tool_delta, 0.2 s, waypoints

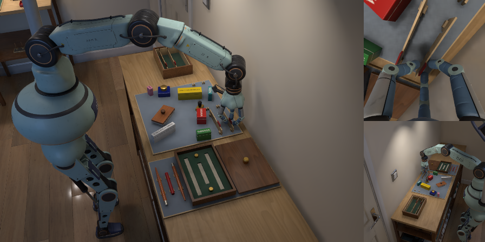R 172 905 993, 0 100 0, 96 0 29, 21, tips 0 -19 146, 16 9 147, -16 9 147. Base. Camera 952, -2 67 74, 100 3 0

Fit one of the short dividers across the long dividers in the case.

R500500500500500500489t500505500i495497500m505497500
